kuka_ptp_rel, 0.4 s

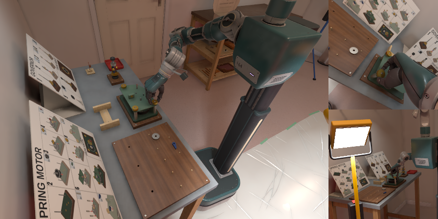R joints 33 58 -51 135 32 -78 55, 429 -139 93, -1 -1 -100, 99 17 -1, 12, tips 16 27 125, 15 64 126, 7 45 70, -10 43 61, -22 41 55. Torso joints 769. Base. Camera 658 470 671, -30 -65 -70, -93 36 7

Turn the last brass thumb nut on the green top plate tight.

PTP_REL {A1 -0.01, A2 0.03, A3 0.02, A4 -0.03, A5 0.03, A6 0.06, A7 -0.02}
GRIP(19.3)
SET_thumb({thumb_x -10.1, thumb_y -20.0, thumb_z 3.6})
SET_index({index_x 3.8, index_y 18.9, index_z 4.1})
